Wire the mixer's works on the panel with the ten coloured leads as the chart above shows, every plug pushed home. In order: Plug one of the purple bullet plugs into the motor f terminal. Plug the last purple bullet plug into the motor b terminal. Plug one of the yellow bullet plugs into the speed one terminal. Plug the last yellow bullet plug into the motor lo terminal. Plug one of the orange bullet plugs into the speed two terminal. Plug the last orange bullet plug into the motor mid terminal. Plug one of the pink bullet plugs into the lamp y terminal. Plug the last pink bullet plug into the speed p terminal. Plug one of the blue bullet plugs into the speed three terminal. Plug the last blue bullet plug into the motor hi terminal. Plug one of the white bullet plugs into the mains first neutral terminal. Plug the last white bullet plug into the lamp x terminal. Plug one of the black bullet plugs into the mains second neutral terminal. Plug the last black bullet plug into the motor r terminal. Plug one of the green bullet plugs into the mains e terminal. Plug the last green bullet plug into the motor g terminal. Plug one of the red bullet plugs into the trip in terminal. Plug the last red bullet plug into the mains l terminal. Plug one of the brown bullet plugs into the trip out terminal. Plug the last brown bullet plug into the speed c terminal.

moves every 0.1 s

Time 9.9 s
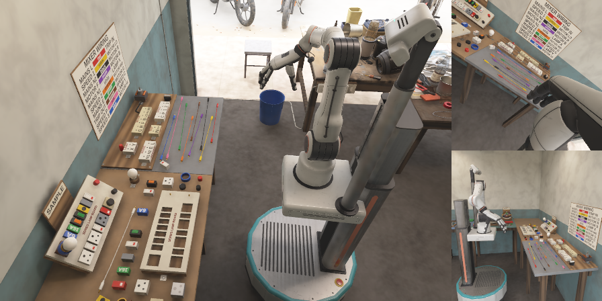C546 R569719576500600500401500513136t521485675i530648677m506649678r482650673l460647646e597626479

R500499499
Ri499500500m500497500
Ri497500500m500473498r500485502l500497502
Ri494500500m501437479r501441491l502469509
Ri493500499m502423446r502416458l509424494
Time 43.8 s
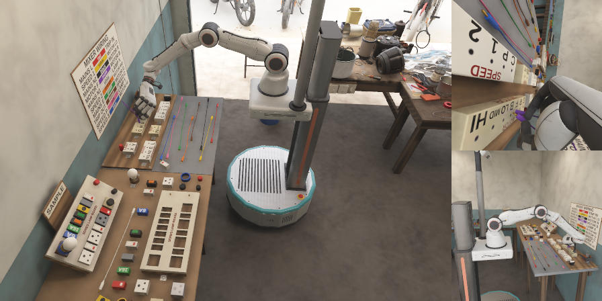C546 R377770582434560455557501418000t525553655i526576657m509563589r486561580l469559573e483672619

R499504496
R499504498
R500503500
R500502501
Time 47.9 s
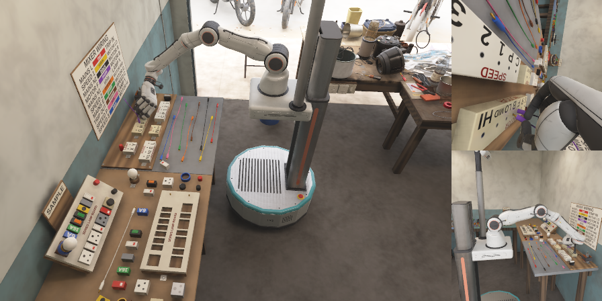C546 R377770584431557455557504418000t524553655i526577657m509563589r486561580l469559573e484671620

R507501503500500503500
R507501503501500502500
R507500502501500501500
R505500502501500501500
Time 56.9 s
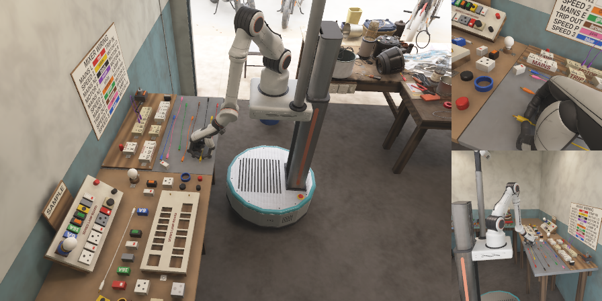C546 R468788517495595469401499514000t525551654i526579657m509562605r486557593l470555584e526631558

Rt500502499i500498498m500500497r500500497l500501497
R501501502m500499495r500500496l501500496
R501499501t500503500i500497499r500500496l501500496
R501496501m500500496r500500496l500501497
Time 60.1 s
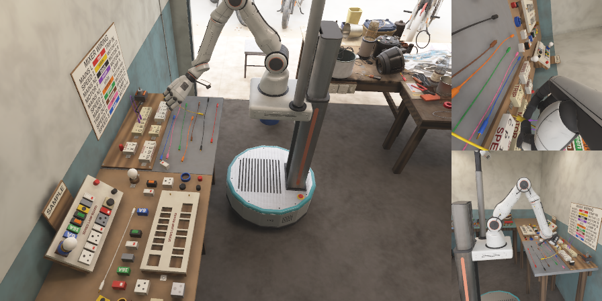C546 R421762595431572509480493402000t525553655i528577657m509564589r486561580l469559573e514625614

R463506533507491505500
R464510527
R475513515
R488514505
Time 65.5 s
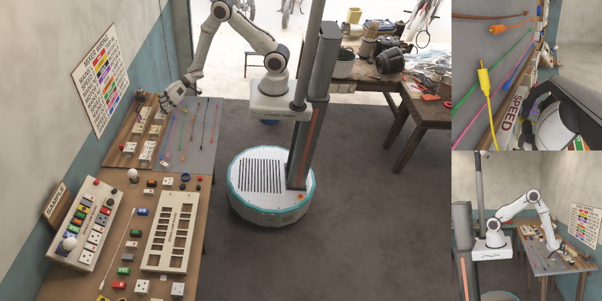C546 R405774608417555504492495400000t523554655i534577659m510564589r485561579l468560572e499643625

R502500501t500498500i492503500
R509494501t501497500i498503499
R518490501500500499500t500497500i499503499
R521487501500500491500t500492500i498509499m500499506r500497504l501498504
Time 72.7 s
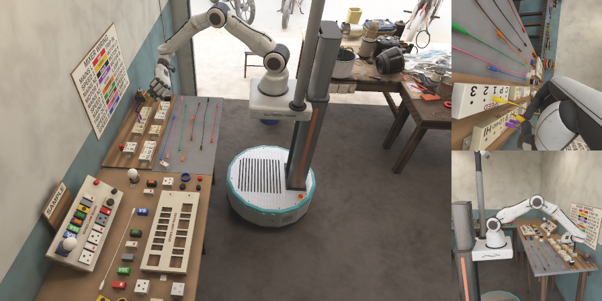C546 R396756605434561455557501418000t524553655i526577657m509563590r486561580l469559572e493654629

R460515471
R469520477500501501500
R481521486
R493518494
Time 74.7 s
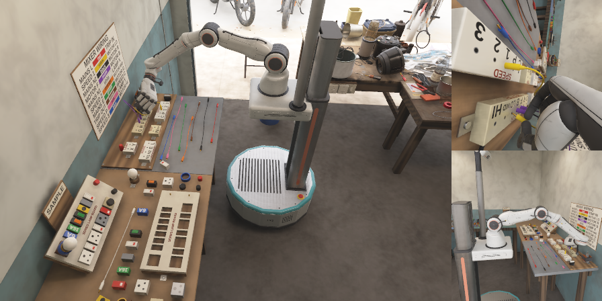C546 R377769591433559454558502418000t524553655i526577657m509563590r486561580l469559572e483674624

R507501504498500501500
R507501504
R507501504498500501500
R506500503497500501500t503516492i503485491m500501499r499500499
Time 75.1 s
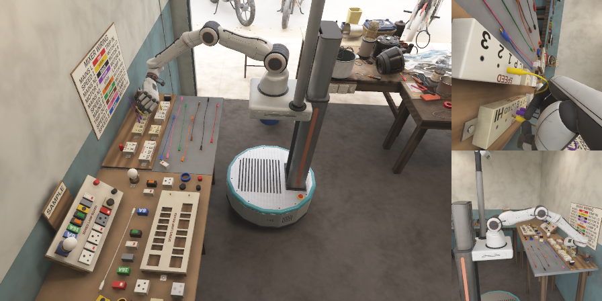C546 R379769592433557453557501418000t524553655i526577657m509563590r486561580l469559572e484672625

R506500503
R505500503498500500500
R504500502
hold
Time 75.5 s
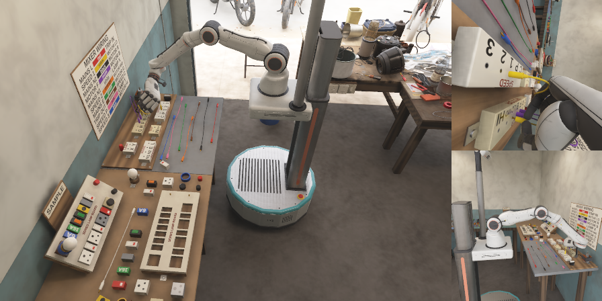C546 R380769593432555452557498418000t523553655i526577657m509564589r485561580l468559572e484673626

hold
R502500499t504519490i504481489m500499501
R502501499t505528483i506473481l501500501
R502504500t506530481i507471479l501500500
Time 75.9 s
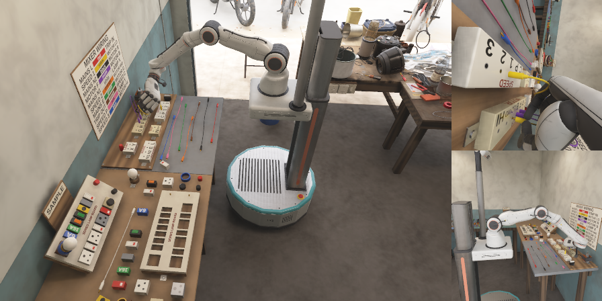C546 R380769593432555451557498418000t523553655i526577658m509564589r485561580l468559572e484672626

R502507500t506531481
R502509501m500501500
R503510501
R503512502
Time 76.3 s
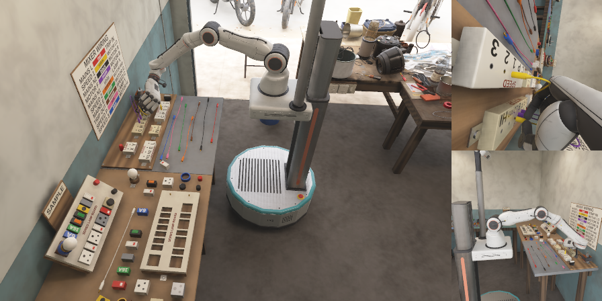C546 R380771593432555451557499418000t522554655i526578658m509564589r485561580l469559572e484674626

R503513503
R503512503
R503512503
R502512502
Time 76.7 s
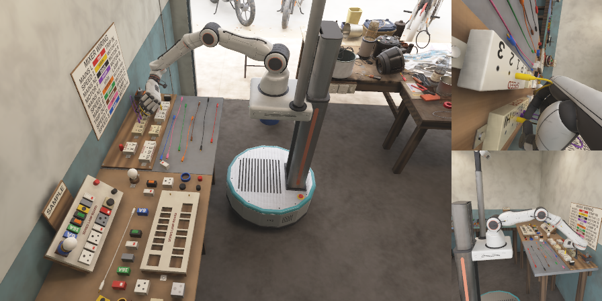C546 R381772594432555451557498418000t521554654i526578658m509564589r485561580l469559572e484675627

hold
hold
R501506500t507526484i506472480m500499501r500500501l500500501
R500501499t505513492i503486489m500501504r500500504l501498505
R500500500t504497499i500503497m500496510r501497507l502497510
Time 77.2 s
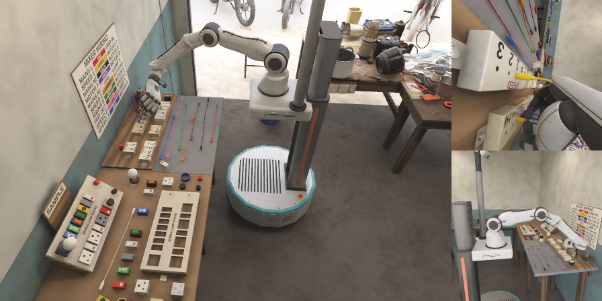C546 R381772594433556452557498418000t521554654i526579658m509564592r485561582l469558575e484675627

R502499501t503491500i499509498m500499508r501496511l501498507
R510495507t503490501i499510499
R520488513i499508501m500500503r500499507l500500502
R534478516t500498501i499502501m500500503l500500502
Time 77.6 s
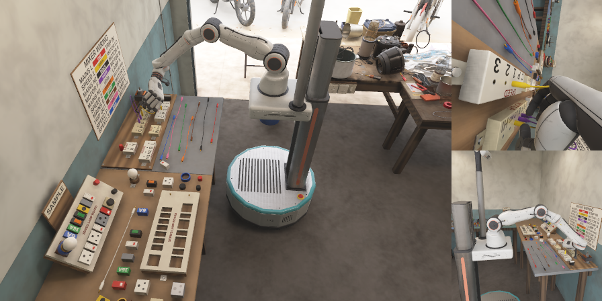C546 R386769598432555452557498418009t524545654i525589656m509562600r486557593l469556582e486670628

R543472515499501500500i500499500m500500503l500500502
R540473508495509496500i500499500m500500503l501500502
R532480499490517491500m499500503
R525486493487522488500m499500503
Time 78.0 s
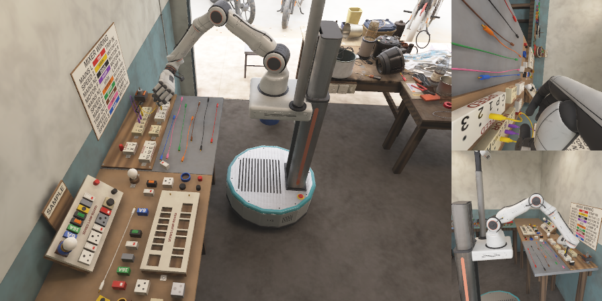C546 R402760600428557459540486410008t524546655i525588657m509562603r486557594l470556584e496650630

R522489491486525487500m500500503l500499501
R520490489487526487500m500500502
R519491486488526487500
R520492483488526486500
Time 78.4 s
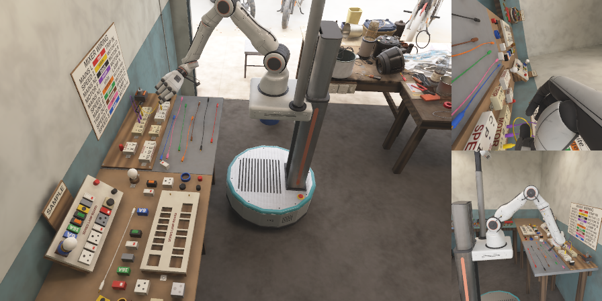C546 R411756596428565477496463407008t524546655i525588657m509561605r486557594l469555585e504637626

R521493480489526486500
R521494475490526486500
R522495470491526485500
R524496464491525485500
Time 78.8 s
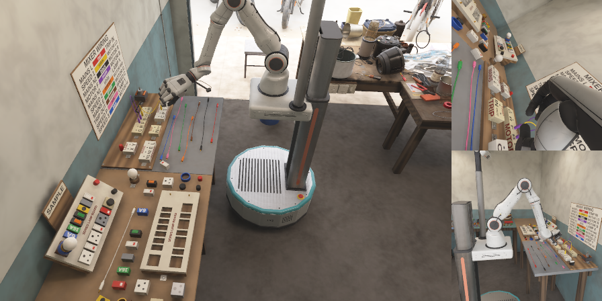C546 R419755586437577491456456422008t524546655i525588657m509561605r486557594l469555585e514625613

R524497461491524485500
R524500457490523485500
R524501454489522485500
R524504452488522485500
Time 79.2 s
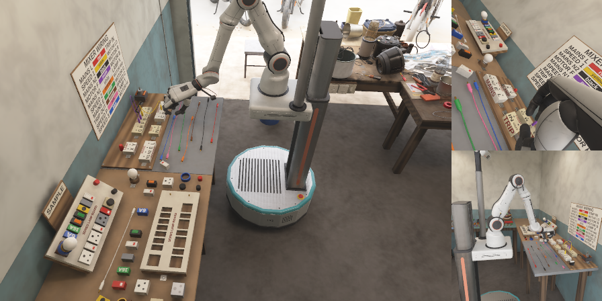C546 R430756568455589497423460451008t524546655i525588657m509561605r486557594l469555585e525618597

R523505451487521485500
R522508450485521484500
R520510452485521483500
R520514453484521482500
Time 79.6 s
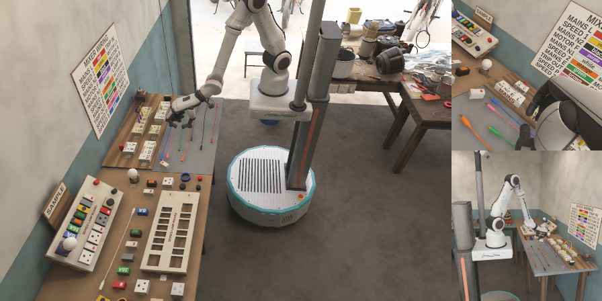C546 R441760545477596487404475488008t524546655i525588657m509561605r486557594l469555585e531617585

R519516455484520483500
R516519460486517486500
R514522466490513489500
R509522478494507493500
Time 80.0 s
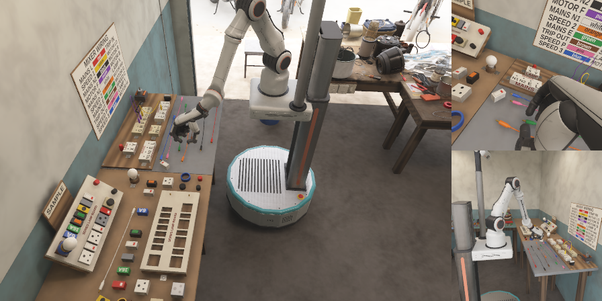C546 R450770524494595470402499518008t524546655i525588657m509561605r486557594l469555585e529621574

R505518489
R502509497
hold
hold
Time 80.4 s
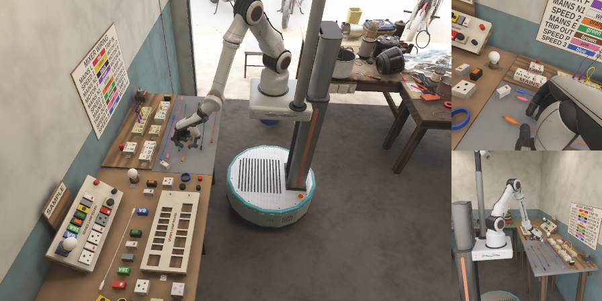C546 R450774523494595469402500518008t524546655i525588657m509561605r486557594l469555585e526624570

hold
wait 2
R500500502
R500500503
hold
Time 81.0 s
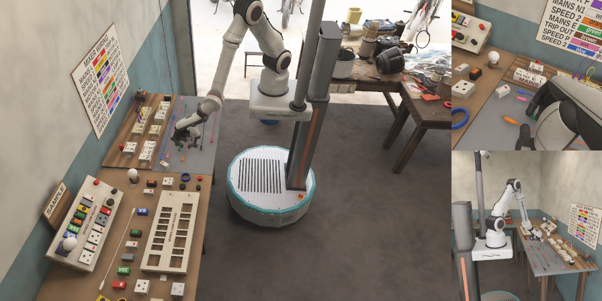C546 R450774523494595470402500518008t524546655i525588657m509561605r486557594l469555585e526624571

hold
hold
R497506495
R493515489
R491522485
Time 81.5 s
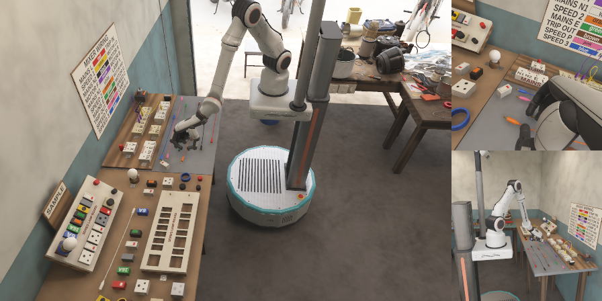C546 R449776522495595470402500518008t524546655i525588657m509561605r486557594l469555585e523627568

R491525486500499501500
R495523492
R499517498
R500508500
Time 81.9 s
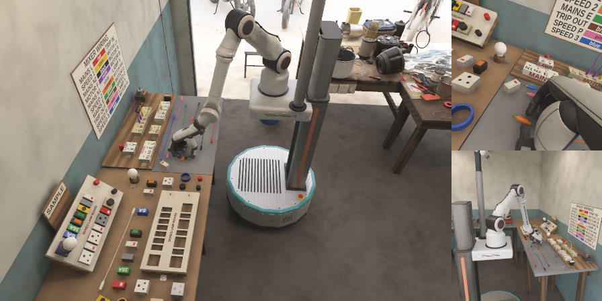C546 R446787516495595470401500517008t524546655i525588657m509561605r486557594l469555585e517635562

hold
hold
Rt500504500i501495500
hold
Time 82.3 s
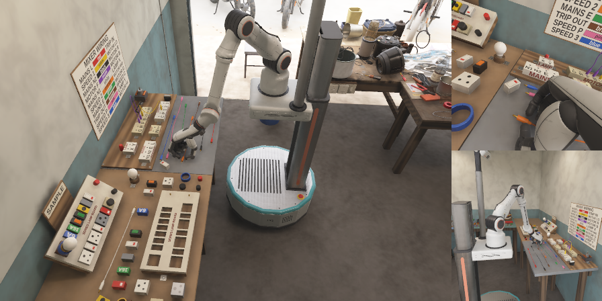C546 R446788516494595470401499517005t525547654i526586656m509561605r486557594l469555585e517635562

hold
Rt500502501i500496501
Ri500496501
Rt499502501i500496501
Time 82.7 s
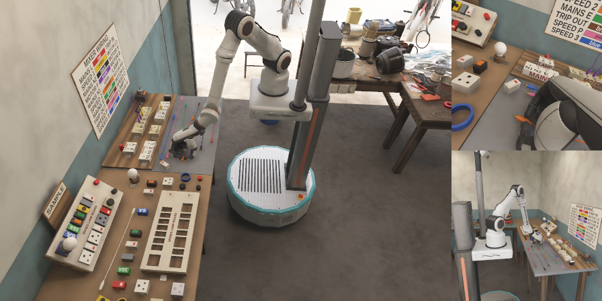C546 R446788516494595470401499517000t525550654i526581657m509561605r486557594l469555585e517635562

Rt499503500i500495500
Rt499504500i500495500
Rt500499500i500499500
Rt500501499i500498498m500500499r500500498l501500499
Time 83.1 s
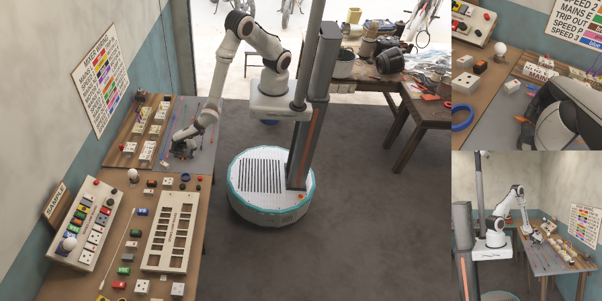C546 R446788516494595470401499517000t524552654i526578657m509561605r486557594l469555585e517635562

Rt501504498i501496497m500500496r500500496l501501496
Rt501505498i501494497m500499495r500500496
R501499502i501495498m500500495r500500496l501501496
R501497501t500502500i500498499m500500495r500500496l501501496
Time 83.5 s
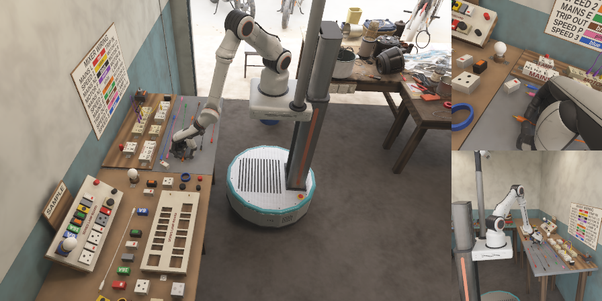C546 R446788516494595470401499517000t525552653i526577656m509561600r486557590l470556581e517635562

R501495501m500500495r500500496
R501492501m500500496r500501496l500501497
R501490501i500498500m500501497r499501497l500501498
R501487501
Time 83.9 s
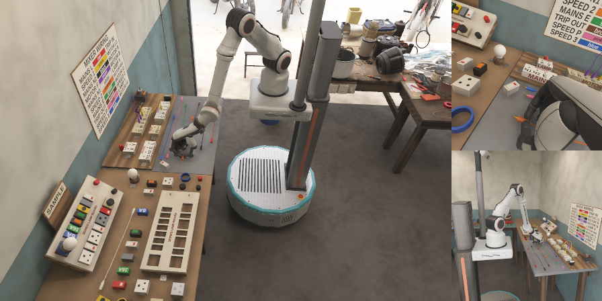C546 R446785516494595470401499517000t525552654i526577656m509562595r486558585l470558576e518633563

R500485501t500503499r499502498
R500484501
R500487500
R501493500
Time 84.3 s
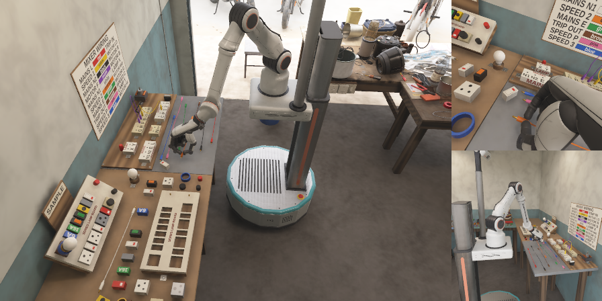C546 R446779516494595470401499517000t525552654i526577657m509562594r486559584l470558576e521630565

R501498501
hold
hold
hold
R502488503500499501500t500504498i501496498
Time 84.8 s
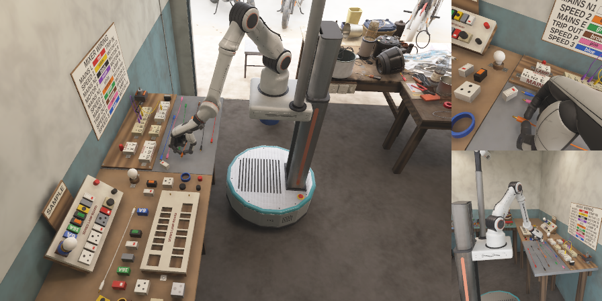C546 R446779516494595470401499517000t525552654i526577657m509562594r486559584l470558576e521629566

R505476507502496502500t500506498i501494497m500501498r500501499l500500499
R513465517505490507500t501508497i502493496m500501497r500501497l500501498
R520458527508484511500m500501497l500501497
R526458535510482513500m500501497r500501497
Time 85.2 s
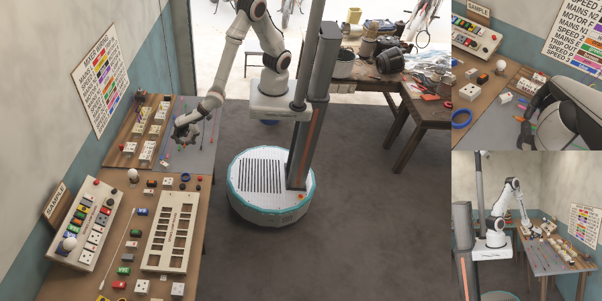C546 R450765524488596475401489503000t525553654i527577657m509563592r486560581l469559574e531619575

R525461538511480514500t501509496i501491496
R505467527511479516500t501510495i501490495
R484470516511478518500t501512494i501489494m500500499
R475476509511478518500t501514493i502488492
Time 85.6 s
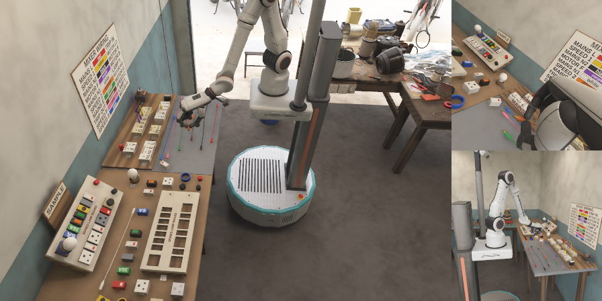C546 R452750536470594486411467469000t525553655i526577657m509564590r486561580l469559573e543612588

R478480509511478518500t502515493i503486492
R483485512511477518500l500500499
R489489515511477517500
R494494520511476516500
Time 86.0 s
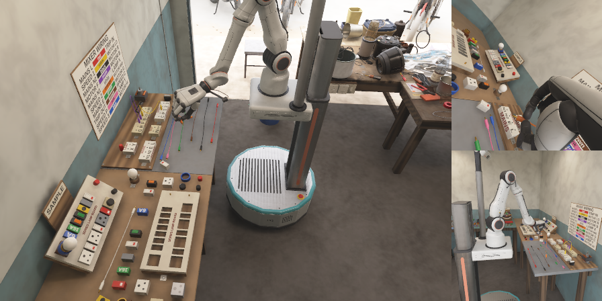C546 R443742541449585489439455435000t525553655i528577657m509564589r486561580l468559572e540612592

R499498527510476515500
R504503539509478513500
R509506549508481511500
R515509556507484508500
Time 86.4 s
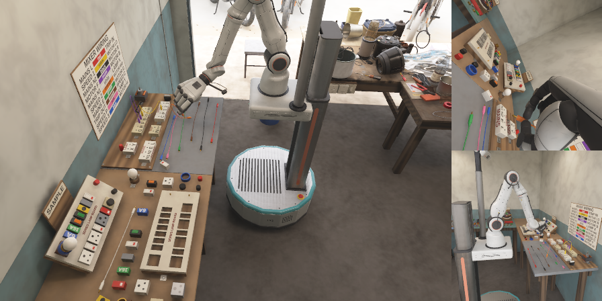C546 R443742557437575482474458413000t525553655i528577657m509564589r486561580l468559572e534613601

R518511560506488505500
R519511560505491503500
R516512559504492503500
R496514555505488506500
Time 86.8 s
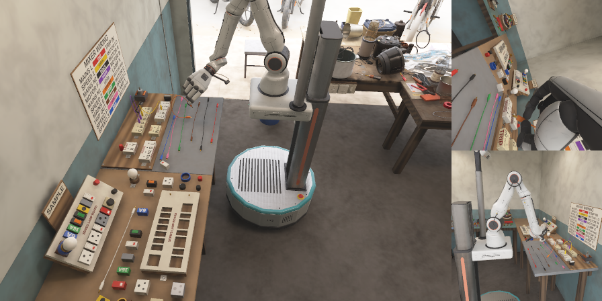C546 R451746579434572478490463408000t525553655i528577657m509564589r486561580l468559572e530616616

R474516553507484509500
R462517551510480510500
R460517549512478512500
R459516544513477512500
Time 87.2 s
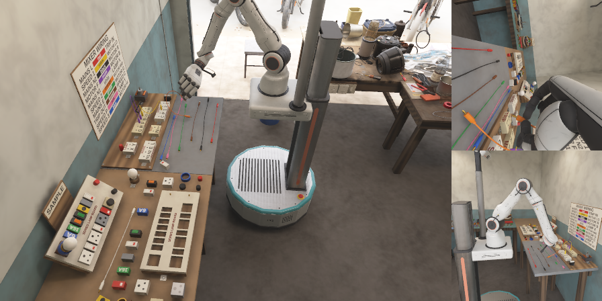C546 R438753604431563465526477406000t525553655i528577657m509564589r486561580l468559572e516628631

R457515538514477512500
R454515528513480511500
R452516519511485508500
R453517506507492504500
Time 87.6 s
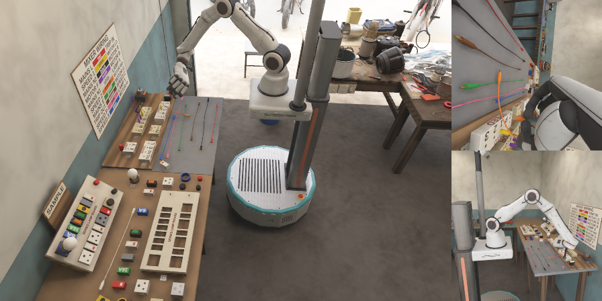C546 R418760616434560454556499417000t525553655i528577657m509564589r486561580l468559572e503645637

R459518496
R472519493
R486517494
R495509496
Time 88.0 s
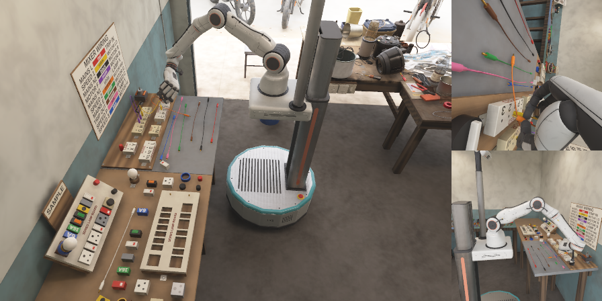C546 R406768615435560454558501419000t525553655i528577657m509564589r486561580l468559572e495656637

Rt503515492
R500499499500501501500t502511494i500490494r499501499l501501500
Rt502507497i499494497m500500499
Rt501507496
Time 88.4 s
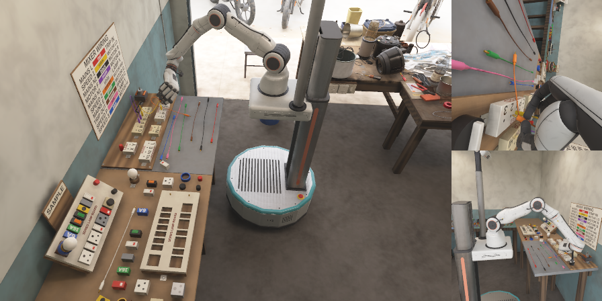C546 R405769614434560455557502418000t525553655i527577657m509564589r486561579l469560572e495656636

hold
hold
hold
R501499499
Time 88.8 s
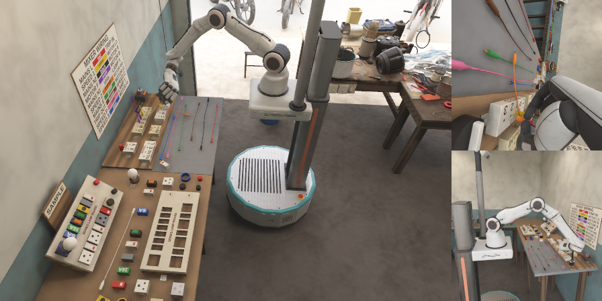C546 R405769614434560455557502418000t525553655i526577657m509564588r485562579l469560572e495656636

hold
R501499499
hold
hold
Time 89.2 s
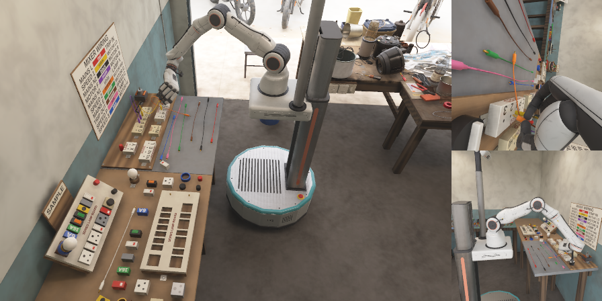C546 R405769614434560455557502418000t525553655i526577657m509564588r485562579l469560572e495656636

hold
R498502498
R496504496
R496504495
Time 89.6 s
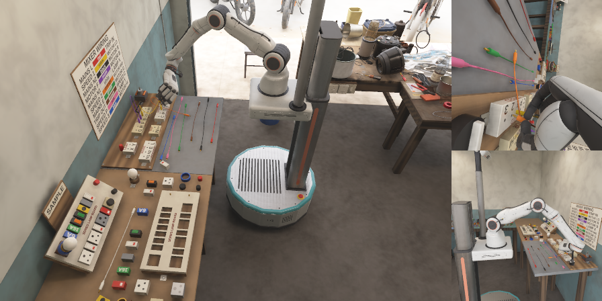C546 R404770613434560455557501418000t525553655i526577657m509564588r485562579l469560572e494657636

R498502496
R499502497
R500503497
R501502500t502508496m500500501
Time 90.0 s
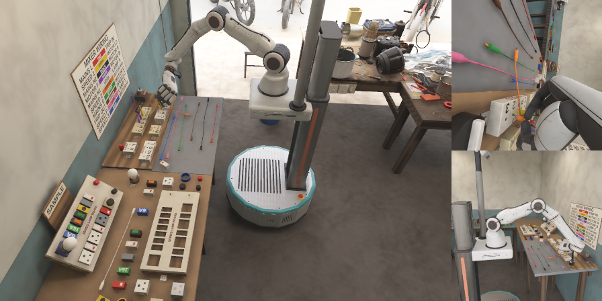C546 R403771612434560455557502418000t525552655i526577657m509564588r485562579l469560572e493658635

R502502502t502510495i501493496
R502502503t502511494i501491495
R503500503t502513494i502490494
R505500503499500501500t502514493i502488493
